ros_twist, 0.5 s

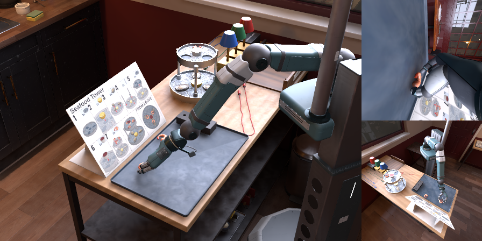R 209 729 871, 59 39 -71, -55 84 0, 33, tips 15 14 124, 15 79 125, 6 43 72. Base. Camera -990 1106 2016, 73 -33 -60, -41 -91 -1

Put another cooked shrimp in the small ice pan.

twist: {linear: {x: 0.004, y: 0.002, z: 0.003}, angular: {x: -0.16, y: 0.30, z: -0.23}}
gripper: {position: 0.033}
thumb: {thumb_x: 0.000, thumb_y: 0.000, thumb_z: 0.000}
index: {index_x: 0.000, index_y: 0.000, index_z: 0.000}
middle: {middle_x: 0.000, middle_y: 0.000, middle_z: 0.000}
cmd_vel: {linear: {x: 0.000, y: 0.000}, angular: {z: 0.000}}
